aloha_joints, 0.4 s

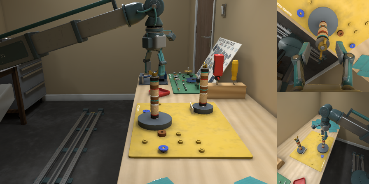R joints 20 106 154 154 0 -106 -47, 745 -251 222, 0 1 -100, 45 -89 -1, 57. Torso joints 554. Base. Camera 448 -1092 424, 25 92 -30, 96 -27 -3
[0.349, 1.842, 0.154, 0.154, 0.007, -1.844, -0.814, 0.59, 0.554, 0.000, 0.000, 0.000]

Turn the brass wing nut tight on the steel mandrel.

[0.345, 1.842, 0.153, 0.153, -0.001, -1.844, -1.848, 0.59, 0.554, 0.000, 0.000, 0.000]
